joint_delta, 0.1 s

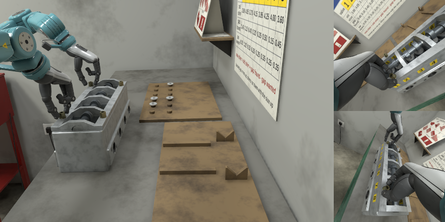R joints 129 40 -102 111 102 -52 15, 494 -65 151, 0 0 -100, 54 84 0, 10, tips 15 29 124, 16 64 125, 6 43 74. L joints 137 54 -110 118 78 -70 65, 534 219 149, 0 0 -100, -100 4 0, 10, tips 15 -29 124, 15 -65 126, 6 -44 74. Torso joints 206. Base. Camera 702 -809 430, 9 92 -38, 99 -12 -4

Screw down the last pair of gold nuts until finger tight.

R383484623391643393133501t500500500i500500500m500500500 L518413481488489363779501t500500500i500500500m500500500 T499 B500500500
